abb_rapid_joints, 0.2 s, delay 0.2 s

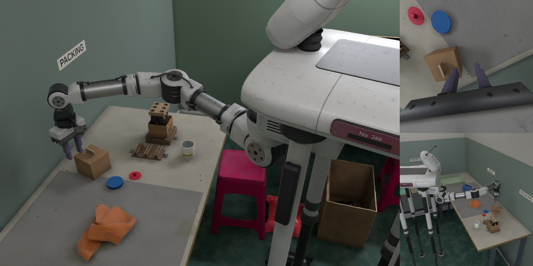R joints 13 101 -98 61 103 -89 46, 864 194 136, 0 0 -100, -2 100 0, 36. Torso joints 614. Base. Camera -57 791 915, 45 -68 -57, -84 -54 -2
MoveAbsJ [13.1,101.1,-97.7,61.0,103.5,-88.7,45.9], vmax, fine, tool0;
g_MoveTo 36.0;
Set_torso [613.9];
Set_base [0.0,0.0,0.0];

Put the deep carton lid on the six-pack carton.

MoveAbsJ [15.5,101.4,-96.9,61.9,103.4,-89.3,45.0], vmax, fine, tool0;
